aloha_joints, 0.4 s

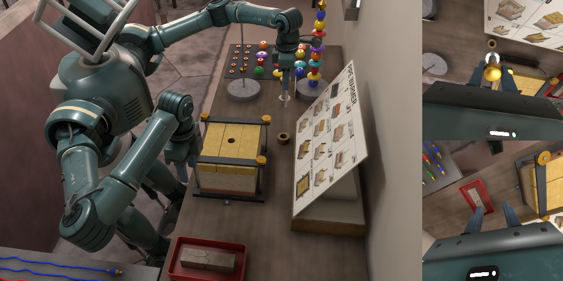R joints 99 62 -72 126 -70 108 77, 331 -239 253, 0 0 -100, 16 99 0, 43. L joints 104 29 -91 71 -80 100 -138, 554 177 246, 0 0 -100, 0 -100 0, 35. Torso joints 369. Base. Camera 572 -861 955, -20 71 -68, 98 19 -9
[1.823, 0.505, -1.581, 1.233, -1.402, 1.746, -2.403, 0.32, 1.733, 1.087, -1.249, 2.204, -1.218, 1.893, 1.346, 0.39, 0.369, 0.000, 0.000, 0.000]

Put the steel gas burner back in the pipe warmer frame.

[1.869, 0.486, -1.540, 1.391, -1.343, 1.782, -2.212, 0.20, 1.733, 1.088, -1.249, 2.205, -1.218, 1.892, 1.346, 0.39, 0.369, 0.000, 0.000, 0.000]
